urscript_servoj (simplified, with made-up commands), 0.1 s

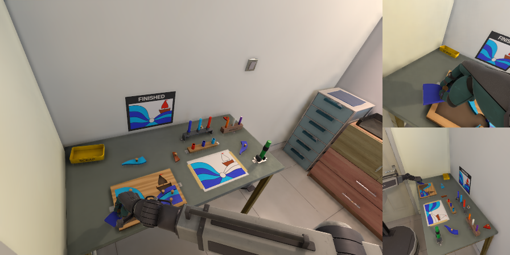R joints -62 77 47 -31 -32 68, 392 583 76, 2 39 -92, 93 33 16, 6, tips 15 36 122, 24 57 122, 6 58 123, -8 29 69, -17 31 61. Torso joints 640. Base. Camera -16 466 851, 75 -22 -62, -18 -97 14
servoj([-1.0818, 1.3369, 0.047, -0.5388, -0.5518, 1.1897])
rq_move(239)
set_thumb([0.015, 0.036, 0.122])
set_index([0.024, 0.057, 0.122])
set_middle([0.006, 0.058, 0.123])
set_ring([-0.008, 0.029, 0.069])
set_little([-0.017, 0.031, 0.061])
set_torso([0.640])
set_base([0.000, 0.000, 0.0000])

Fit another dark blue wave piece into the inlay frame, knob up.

servoj([-1.1168, 1.3390, 0.045, -0.7263, -0.6877, 1.4756])
rq_move(255)
set_thumb([0.016, 0.040, 0.121])
set_index([0.023, 0.055, 0.121])
set_middle([0.006, 0.055, 0.121])
set_ring([-0.008, 0.029, 0.068])
set_little([-0.016, 0.031, 0.062])
